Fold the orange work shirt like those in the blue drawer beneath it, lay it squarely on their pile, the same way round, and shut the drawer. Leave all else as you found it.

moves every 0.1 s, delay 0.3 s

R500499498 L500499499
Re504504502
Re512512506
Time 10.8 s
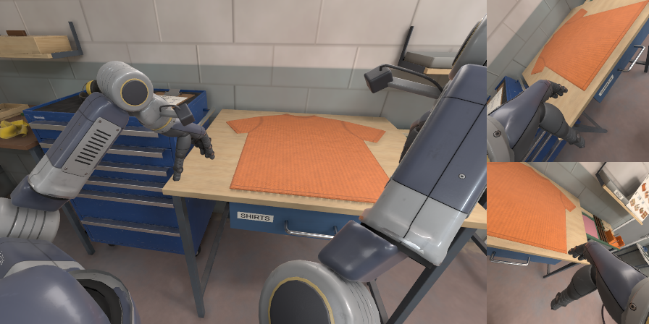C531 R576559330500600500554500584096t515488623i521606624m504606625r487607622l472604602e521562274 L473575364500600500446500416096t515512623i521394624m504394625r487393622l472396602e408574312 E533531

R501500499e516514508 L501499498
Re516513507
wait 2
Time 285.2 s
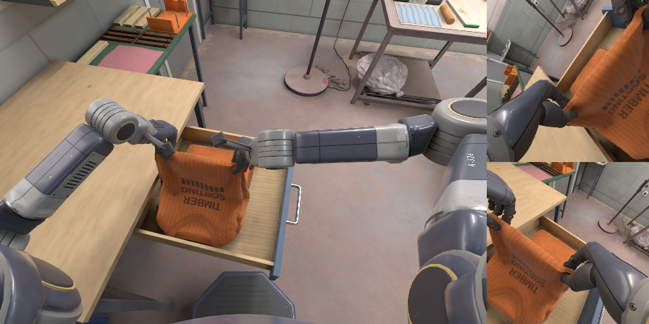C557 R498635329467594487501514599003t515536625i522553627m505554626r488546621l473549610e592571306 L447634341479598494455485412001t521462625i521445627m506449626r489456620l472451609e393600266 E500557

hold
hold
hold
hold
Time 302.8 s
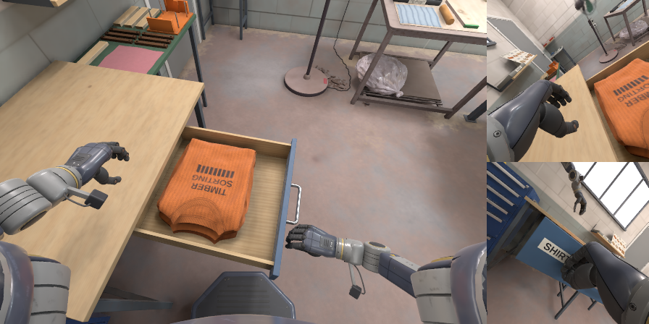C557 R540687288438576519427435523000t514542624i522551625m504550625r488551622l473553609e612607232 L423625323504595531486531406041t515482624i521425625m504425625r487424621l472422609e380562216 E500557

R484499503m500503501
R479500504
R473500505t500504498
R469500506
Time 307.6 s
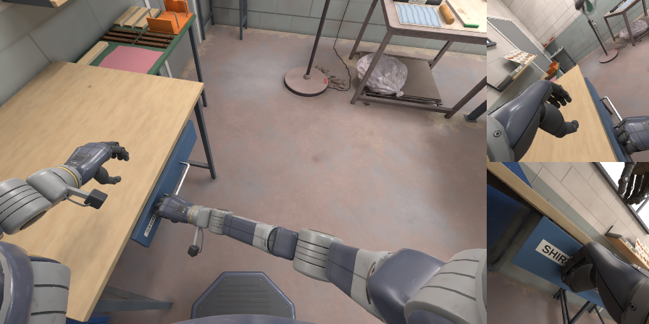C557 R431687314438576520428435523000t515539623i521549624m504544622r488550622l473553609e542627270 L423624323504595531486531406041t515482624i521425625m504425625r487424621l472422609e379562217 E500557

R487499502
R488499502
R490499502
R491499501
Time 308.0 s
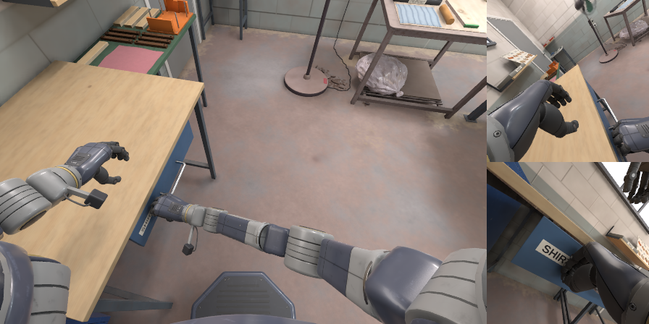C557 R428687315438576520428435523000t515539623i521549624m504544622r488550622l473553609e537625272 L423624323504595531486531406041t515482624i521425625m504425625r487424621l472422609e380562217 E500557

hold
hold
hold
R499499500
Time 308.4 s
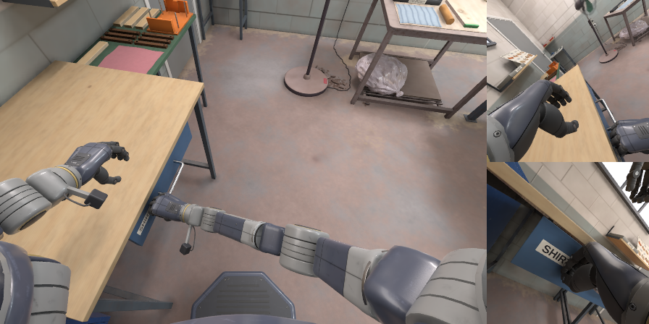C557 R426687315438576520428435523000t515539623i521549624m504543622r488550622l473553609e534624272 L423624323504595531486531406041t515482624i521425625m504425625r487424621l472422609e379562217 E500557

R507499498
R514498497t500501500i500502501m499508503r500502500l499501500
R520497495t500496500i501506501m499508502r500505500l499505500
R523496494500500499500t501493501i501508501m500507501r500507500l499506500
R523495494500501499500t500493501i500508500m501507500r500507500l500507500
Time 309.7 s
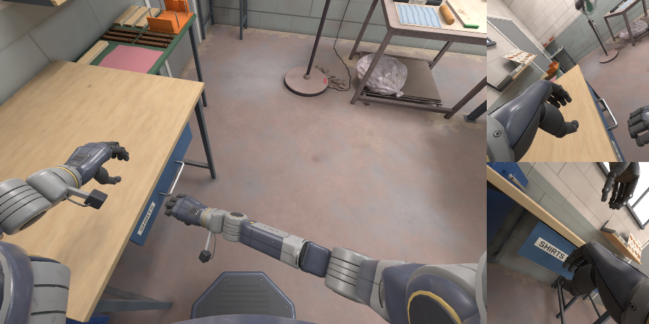C557 R447680310445580523426440531021t515529624i522565626m504564625r488564622l472566609e561631260 L423625322505595531486531406041t515482624i521425625m504425625r487424621l472422609e381562216 E500557

R522484497498506497500t500494500i500506500m500506500r500506500l500506500
R522485497498506497500t500498500i499502500m500502500r500502500l500502500
R521485497498506497500t500493500i499507500m500507500r500506500l500506500
R519485497498505497500t500498500i500502500m500502500r500502500l500502500
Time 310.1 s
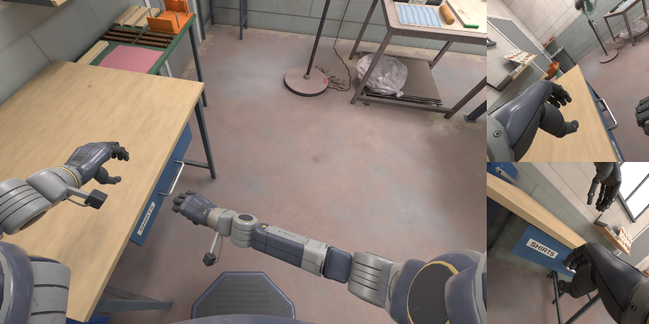C557 R457672309451583526427445540033t515523625i522570626m504571625r488571622l472573609e572629258 L423625322505595531486531406041t515482624i521425625m504425625r487424621l472422609e380562216 E500557

R518486497498505497500t500493500i500507500m501507500r500507500l500507500
R517488498498505497500t500498500i500502500m501502500r500502500l500502500
R515488499499505498500t500494500i500506500m500506500r500506500l500504500
R512489499499504498500l500503500
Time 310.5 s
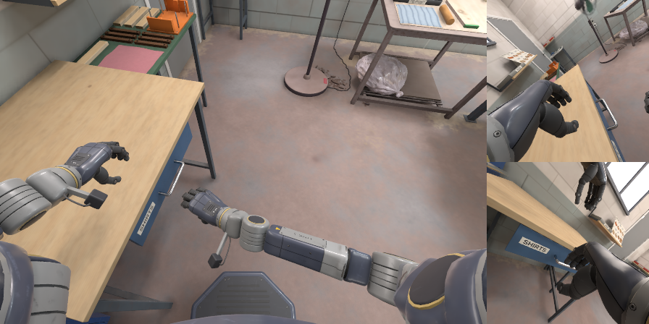C557 R466665309457586528429449548044t515518625i521576626m503576626r488576622l472579609e581627258 L423625323505595531486531406041t515482624i521425625m504425625r487424621l472422609e380562216 E500557

R508494499
R503498499l500502500
hold
hold
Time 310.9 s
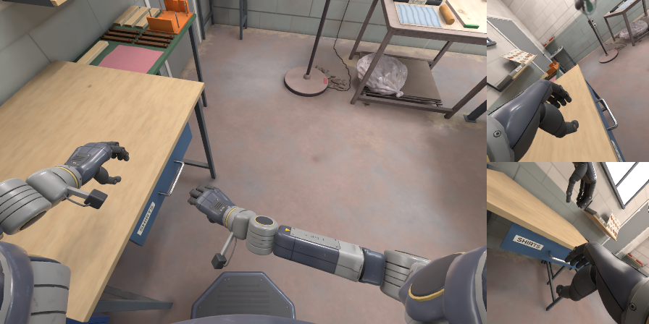C557 R472660308463588529431453555054t515512625i521582626m504582626r487582622l472583609e586625259 L423625322505595531486531406041t515482624i521425625m504425625r487424621l472422609e380562216 E500557

hold
hold
R501500500
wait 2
R501499500
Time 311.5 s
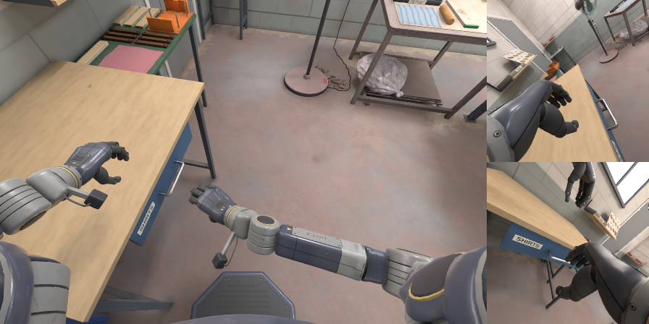C557 R473660308463588529431453555057t515511625i521583626m504583626r487583622l472585609e586624259 L423625322504595531486531406041t515482624i521425625m504425625r487424621l472422609e380562216 E500557

hold
hold
hold
hold
hold
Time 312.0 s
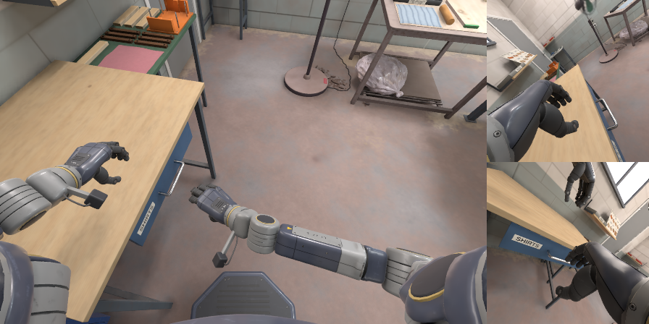C557 R473660309463588529431453555057t515511625i521583626m504583626r487583622l472585609e586624260 L423625322504595531486531406041t515482624i521425625m504425625r487424621l472422609e380562216 E500557

hold
hold
hold
hold
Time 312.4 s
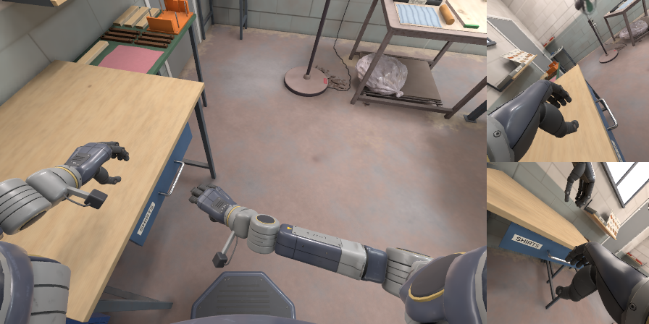C557 R473660309463588529431453555057t515511625i521583626m504583626r487583622l472585609e586624260 L423625322504595531486531406041t515482624i521425625m504425625r487424621l472422609e380562216 E500557

hold
hold
hold
hold
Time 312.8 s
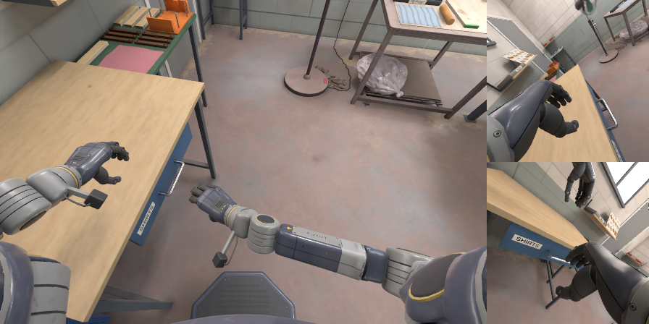C557 R473660309463588529431453555057t515511625i521583626m504583626r487583622l472585609e586624260 L423625322504595531486531406041t515482624i521425625m504425625r487424621l472422609e380562216 E500557

done
